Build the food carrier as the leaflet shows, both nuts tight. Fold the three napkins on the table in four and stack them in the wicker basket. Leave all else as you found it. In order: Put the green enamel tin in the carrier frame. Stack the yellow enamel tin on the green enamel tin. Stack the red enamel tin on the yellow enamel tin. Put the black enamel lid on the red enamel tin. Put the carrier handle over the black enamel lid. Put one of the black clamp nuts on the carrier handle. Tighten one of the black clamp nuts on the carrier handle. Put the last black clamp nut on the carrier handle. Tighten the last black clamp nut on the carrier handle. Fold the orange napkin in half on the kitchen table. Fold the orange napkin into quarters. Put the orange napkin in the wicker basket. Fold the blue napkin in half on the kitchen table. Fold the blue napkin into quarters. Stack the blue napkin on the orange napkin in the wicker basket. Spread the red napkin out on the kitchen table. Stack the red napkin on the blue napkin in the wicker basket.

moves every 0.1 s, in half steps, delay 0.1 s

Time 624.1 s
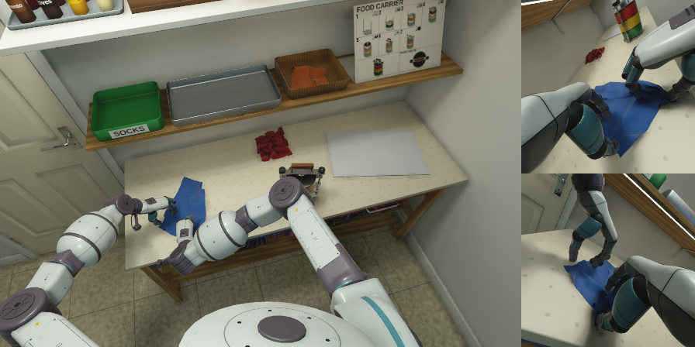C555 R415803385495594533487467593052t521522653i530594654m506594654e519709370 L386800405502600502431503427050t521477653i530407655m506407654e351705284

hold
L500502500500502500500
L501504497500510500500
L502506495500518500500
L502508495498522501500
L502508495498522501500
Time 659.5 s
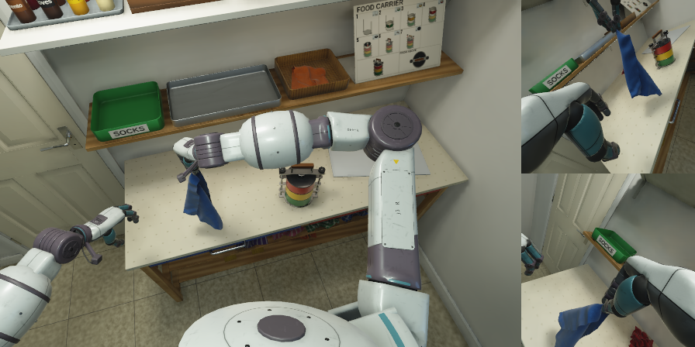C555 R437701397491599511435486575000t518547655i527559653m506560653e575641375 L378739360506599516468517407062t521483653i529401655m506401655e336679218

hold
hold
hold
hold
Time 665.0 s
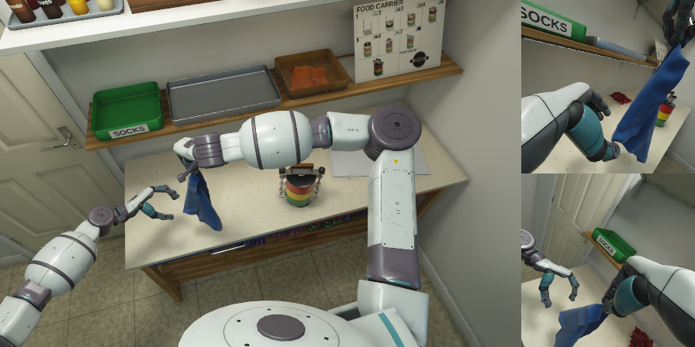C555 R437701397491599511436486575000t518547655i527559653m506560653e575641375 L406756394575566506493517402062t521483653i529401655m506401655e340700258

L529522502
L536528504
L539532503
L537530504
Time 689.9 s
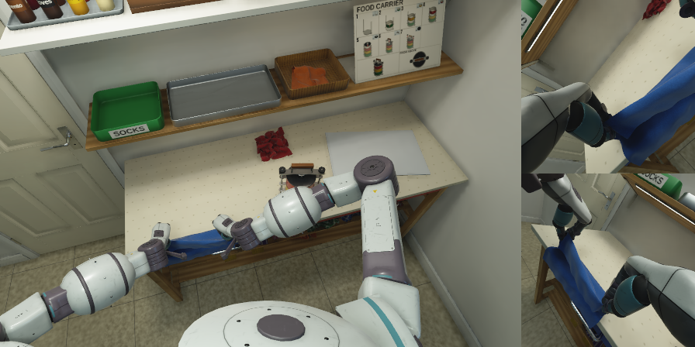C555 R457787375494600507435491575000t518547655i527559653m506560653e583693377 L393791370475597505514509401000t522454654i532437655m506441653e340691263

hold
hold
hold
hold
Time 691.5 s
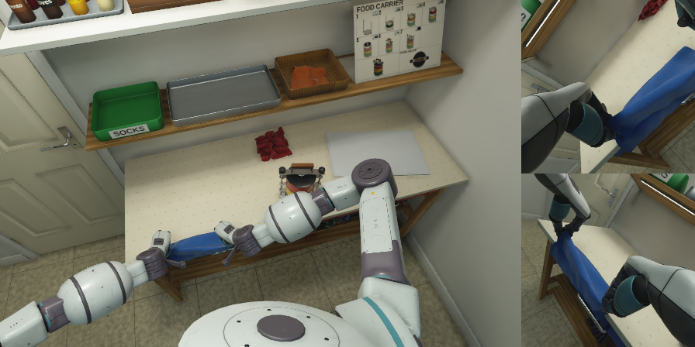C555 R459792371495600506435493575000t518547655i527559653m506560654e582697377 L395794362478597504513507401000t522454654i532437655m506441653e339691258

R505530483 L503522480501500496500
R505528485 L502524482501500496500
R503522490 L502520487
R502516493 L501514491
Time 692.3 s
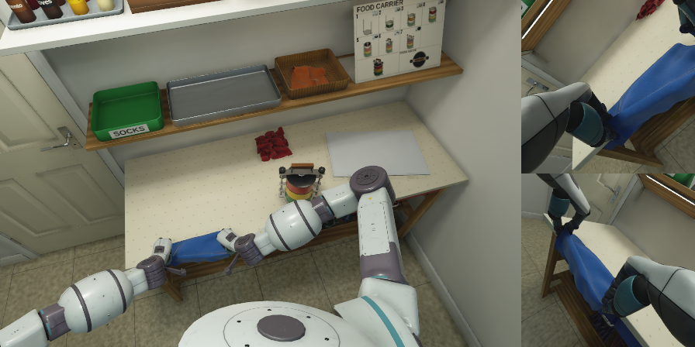C555 R460800366495600506435492575000t518547655i527559653m506560654e582704376 L396800357481598504514507401000t522455654i532437655m506441653e339694255

hold
hold
hold
hold
hold
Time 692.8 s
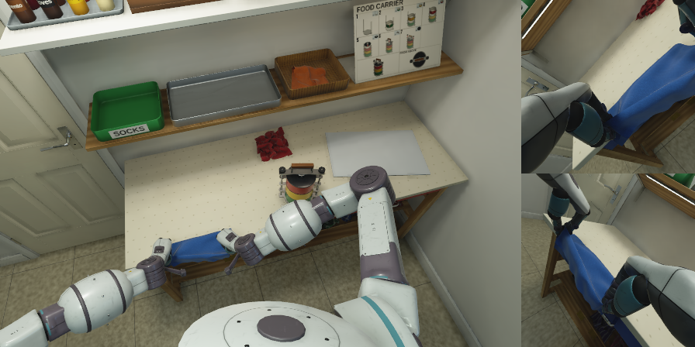C555 R460800366495600506435493575000t518547655i527559653m506560654e582704376 L396800357481598504514507401000t522454654i532437655m506441653e339694255

hold
hold
hold
hold
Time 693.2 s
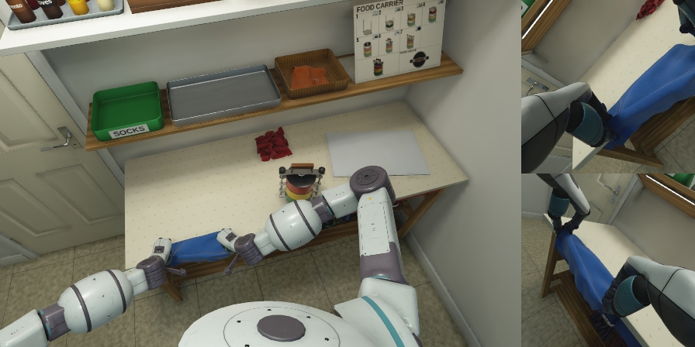C555 R460800366495600506435493575000t519547655i527559653m506560654e582704376 L396800357481598504514507401000t522455654i532437655m506441653e339694255

hold
hold
hold
hold
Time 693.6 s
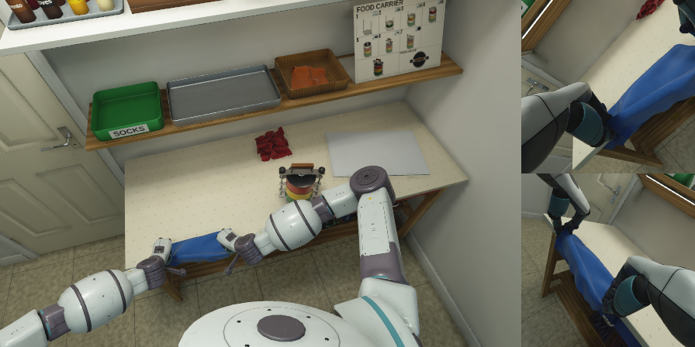C555 R460800366495600506435493575000t519547655i527559653m506560654e582704376 L396800357481598504514507401000t522455654i532437655m506441653e339694255

hold
hold
hold
hold
hold
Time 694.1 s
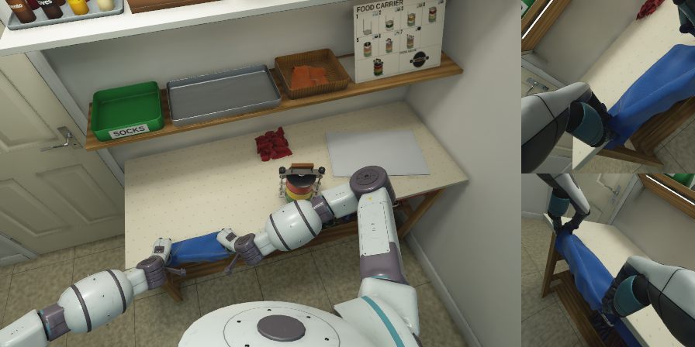C555 R460800366495600506435493575000t519547655i527559653m506560654e582704376 L396800357481598504514507401000t522454654i532437655m506441653e339694255

hold
hold
hold
hold
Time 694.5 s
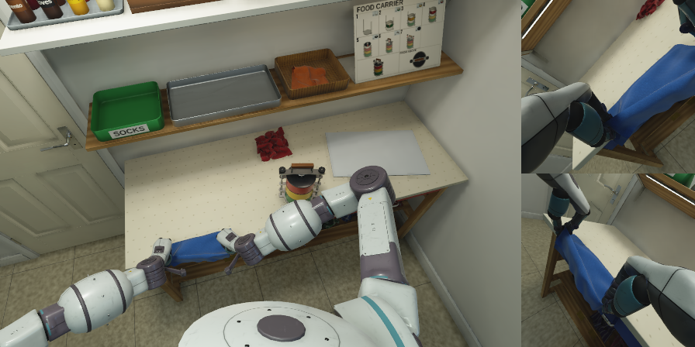C555 R460800366495600506435493575000t519547655i527559653m506560654e582704376 L396800357481598504514507401000t522454654i532437655m506441653e339694255

hold
hold
hold
hold
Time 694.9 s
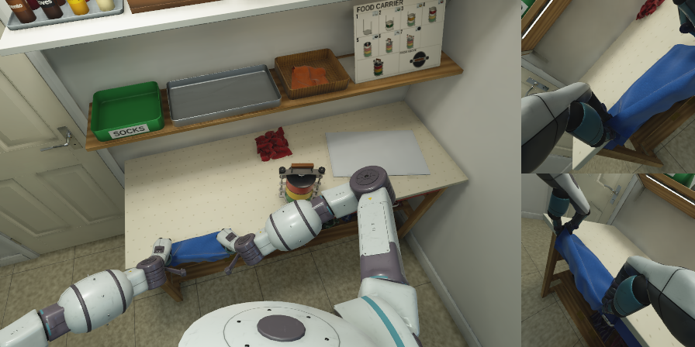C555 R460800366495600506435493575000t519547655i527559653m506560654e582704376 L396800357481598504514507401000t522454654i532437655m506441653e339694255

hold
hold
hold
hold
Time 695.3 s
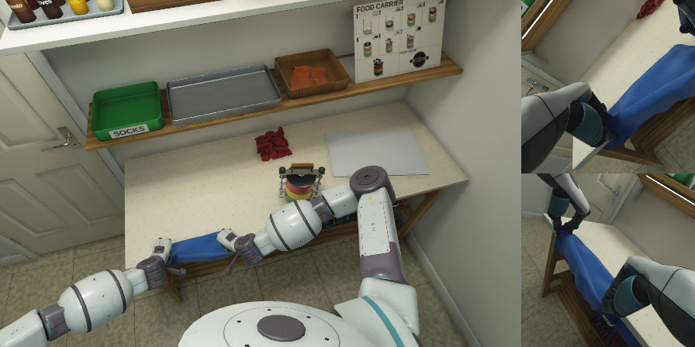C555 R460800366495600506435493575000t519547655i527559653m506560654e582704376 L396800357481598504514507401000t522455654i532437655m506441653e339694255

hold
hold
hold
hold
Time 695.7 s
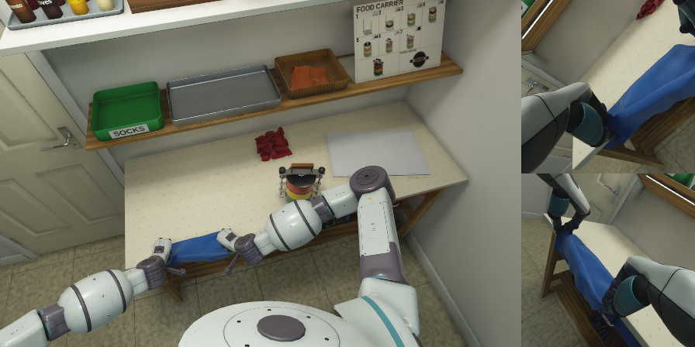C555 R460800366495600506435493575000t519547655i527559653m506560654e582704376 L396800357481598504514507401000t522455654i532437655m506441653e339694255

hold
hold
hold
hold
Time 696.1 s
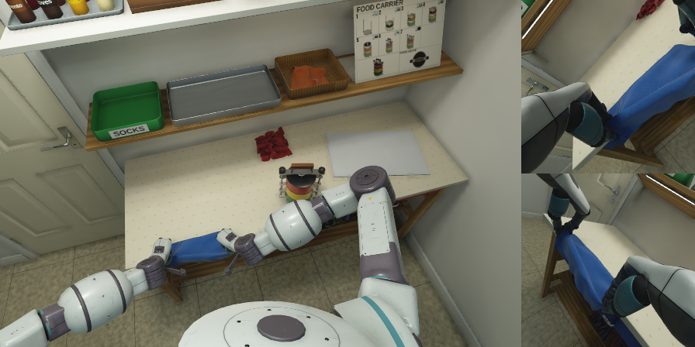C555 R460800366495600506435493575000t519547655i527559653m506560654e582704376 L396800357481598504514507401000t522455654i532437655m506441653e339694255

hold
hold
hold
hold
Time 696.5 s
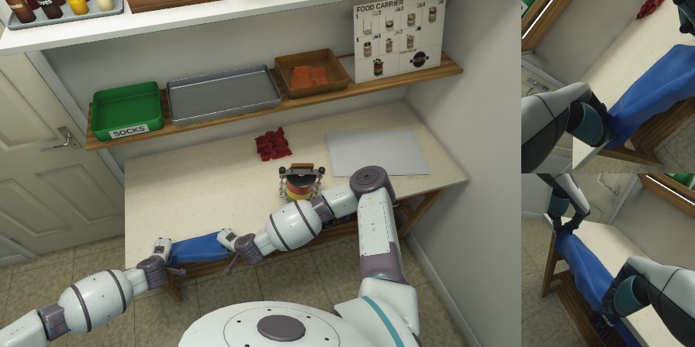C555 R460800366495600506435493575000t519547655i527559653m506560654e582704376 L396800357481598504514507401000t522455654i532437655m506441653e339694255

hold
hold
hold
hold
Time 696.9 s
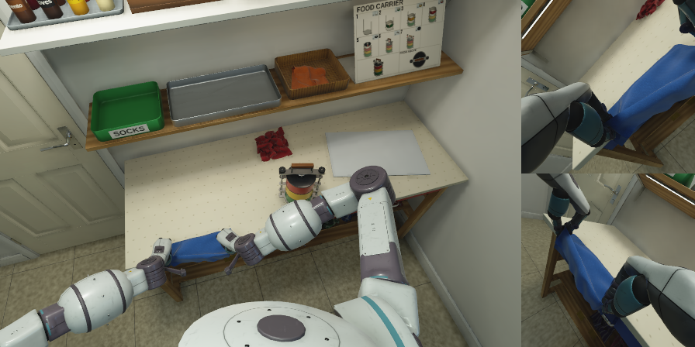C555 R460800366495600506435493575000t519547655i527559653m506560654e582704376 L396800357481598504514507401000t522455654i532437655m506441653e339694255

hold
hold
hold
hold
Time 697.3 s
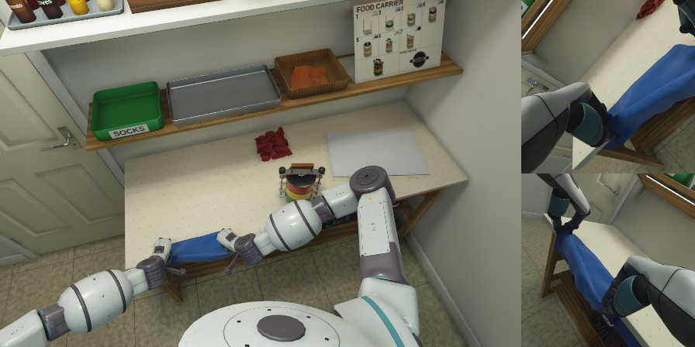C555 R460800366495600506435493575000t519547655i527559653m506560654e582704376 L396800357481598504514507401000t522455654i532437655m506441653e339694255

hold
hold
hold
hold
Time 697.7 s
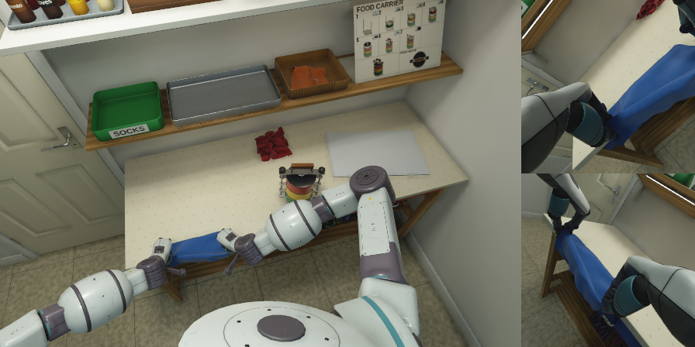C555 R460800366495600506435493575000t519547655i527559653m506560654e582704376 L396800357481598504514507401000t522454654i532437655m506441653e339694255

hold
hold
hold
hold
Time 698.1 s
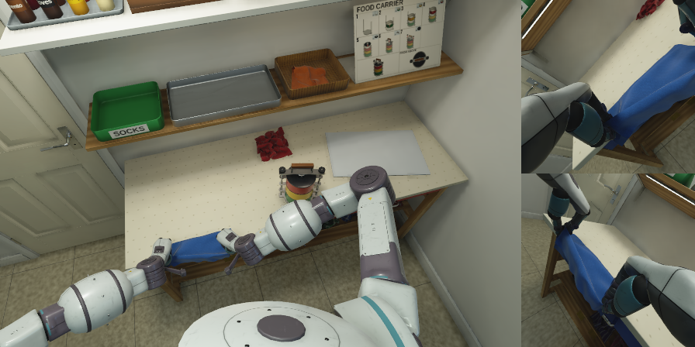C555 R460800366495600506435493575000t519547655i527559653m506560654e582704376 L396800357481598504514507401000t522455654i532437655m506441653e339694255

hold
hold
hold
hold
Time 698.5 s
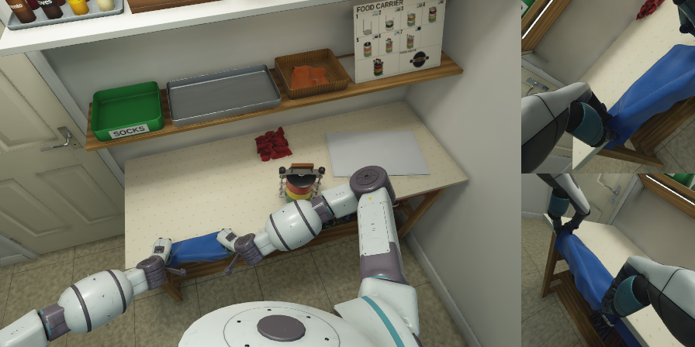C555 R460800366495600506435493575000t519547655i527559653m506560654e582704376 L396800357481598504514507401000t522454654i532437655m506441653e339694255

hold
hold
hold
hold
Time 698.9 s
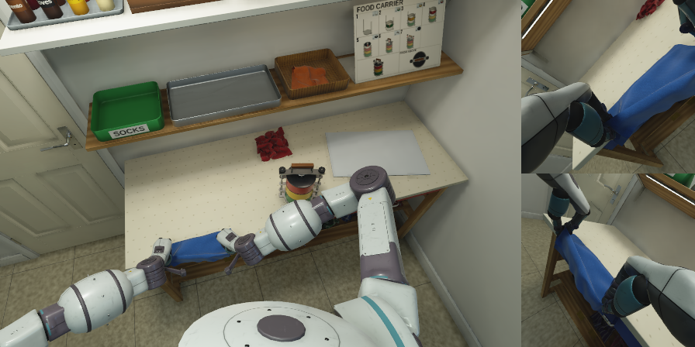C555 R460800366495600506435493575000t519547655i527559653m506560654e582704376 L396800357481598504514507401000t522455654i532437655m506441653e339694255

hold
hold
hold
hold
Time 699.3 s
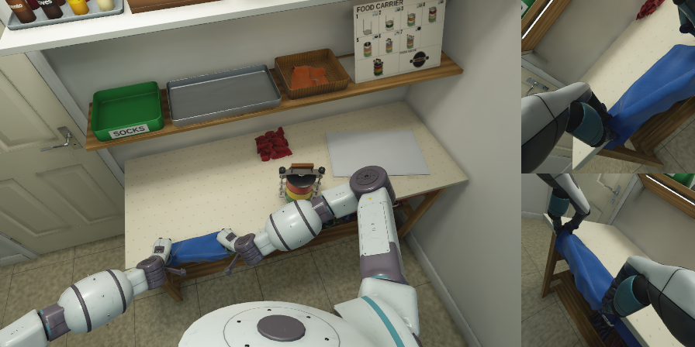C555 R460800366495600506435493575000t519547655i527559653m506560654e582704376 L396800357481598504514507401000t522454654i532437655m506441653e339694255

hold
hold
hold
hold
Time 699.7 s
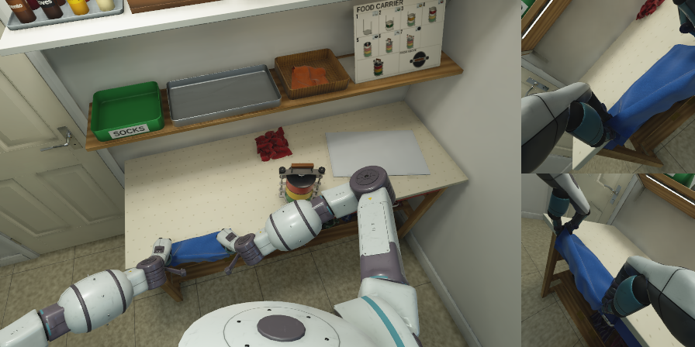C555 R460800366495600506435493575000t519547655i527559653m506560654e582704376 L396800357481598504514507401000t522455654i532437655m506441653e339694255

hold
hold
hold
hold
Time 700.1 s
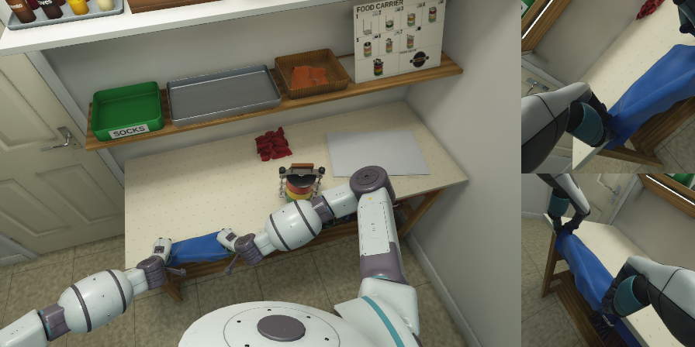C555 R460800366495600506435493575000t519547655i527559653m506560654e582704376 L396800357481598504514507401000t522455654i532437655m506441653e339694255

hold
hold
hold
hold
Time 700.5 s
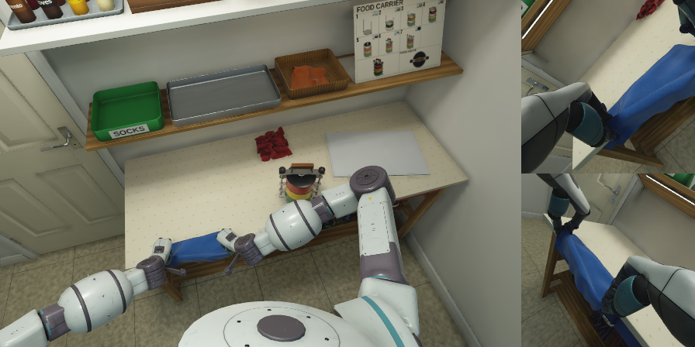C555 R460800366495600506435493575000t519547655i527559653m506560654e582704376 L396800357481598504514507401000t522454654i532437655m506441653e339694255

hold
hold
hold
hold
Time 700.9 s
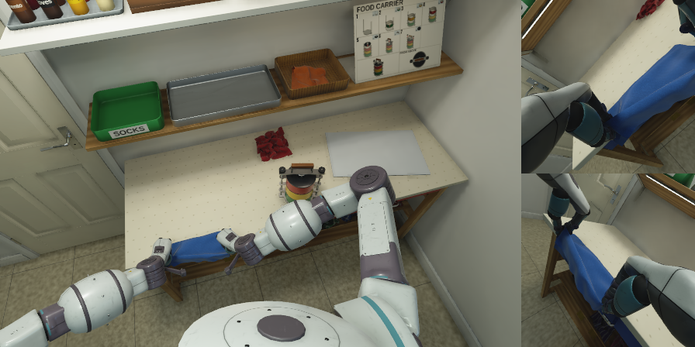C555 R460800366495600506435493575000t519547655i527559653m506560654e582704376 L396800357481598504514507401000t522454654i532437655m506441653e339694255

hold
hold
hold
hold
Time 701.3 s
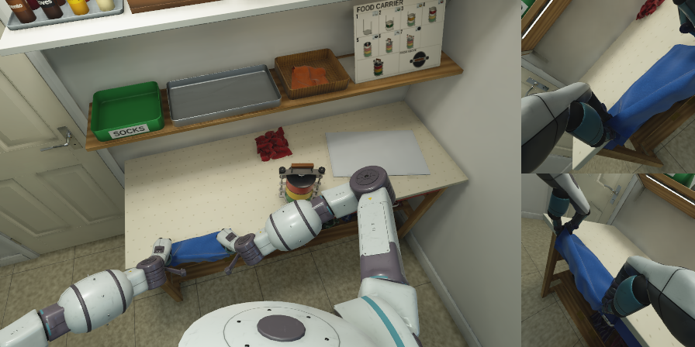C555 R460800366495600506435493575000t519547655i527559653m506560654e582704376 L396800357481598504514507401000t522454654i532437655m506441653e339694255

hold
hold
hold
hold
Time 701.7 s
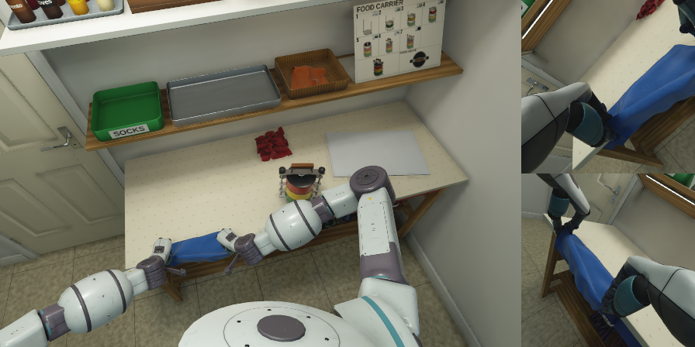C555 R460800366495600506435493575000t519547655i527559653m506560654e582704376 L396800357481598504514507401000t522455654i532437655m506441653e339694255

hold
hold
hold
hold
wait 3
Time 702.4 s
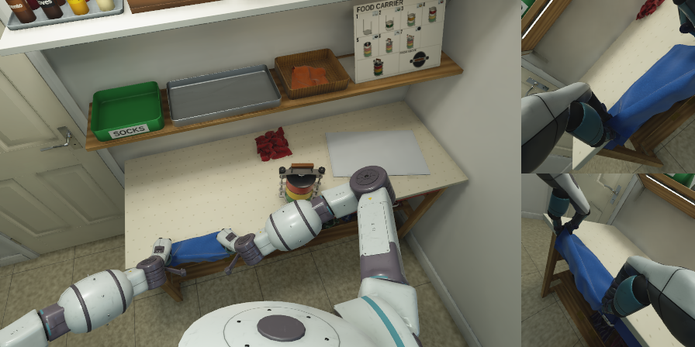C555 R460800366495600506435493575000t519547655i527559653m506560654e582704376 L396800357481598504514507401000t522454654i532437655m506441653e339694255

hold
hold
hold
hold
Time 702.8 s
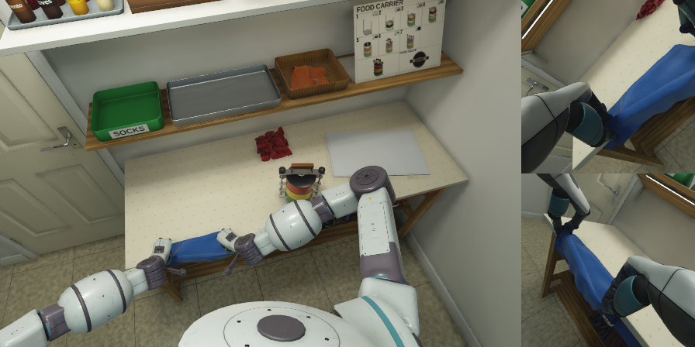C555 R460800366495600506435493575000t519547655i527559653m506560654e582704376 L396800357481598504514507401000t522454654i532437655m506441653e339694255

hold
hold
hold
hold
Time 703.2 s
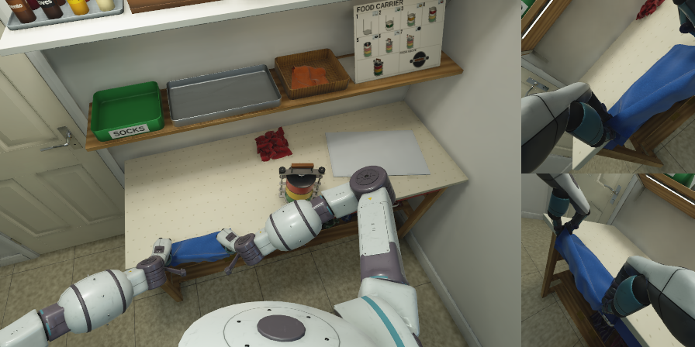C555 R460800366495600506435493575000t519547655i527559653m506560654e582704376 L396800357481598504514507401000t522454654i532437655m506441653e339694255

hold
hold
hold
hold
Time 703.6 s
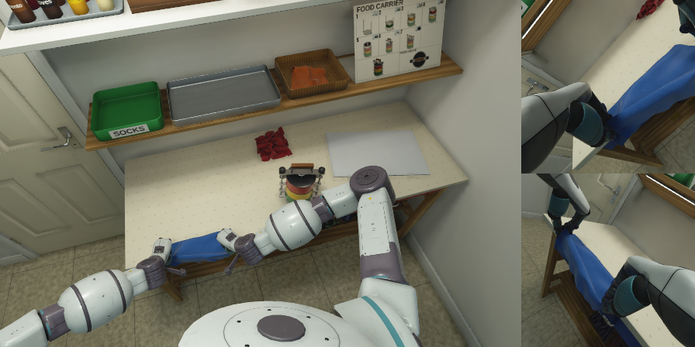C555 R460800366495600506435493575000t519547655i527559653m506560654e582704376 L396800357481598504514507401000t522455654i532437655m506441653e339694255

hold
hold
hold
hold
